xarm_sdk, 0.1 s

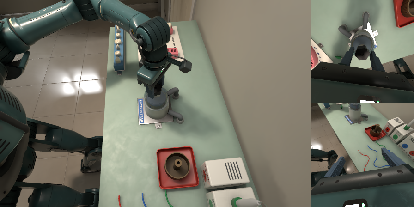R 315 -258 161, 49 63 -60, 87 -41 28, 110. L 512 126 146, 0 1 -100, -61 -79 -1, 48. Base. Camera 490 -208 609, 3 51 -86, 100 -9 -2
right.set_servo_cartesian([315.2, -258.1, 161.3, 155.0, -48.2, 84.1])
right.set_gripper_position(850)
left.set_servo_cartesian([511.8, 125.8, 146.0, -179.5, 0.1, -37.7])
left.set_gripper_position(370)
base.move(0.0, 0.0, 0.0)

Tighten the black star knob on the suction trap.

right.set_servo_cartesian([315.1, -257.9, 161.5, 155.0, -48.2, 84.1])
left.set_servo_cartesian([511.7, 126.2, 145.7, -179.6, 0.2, -37.3])
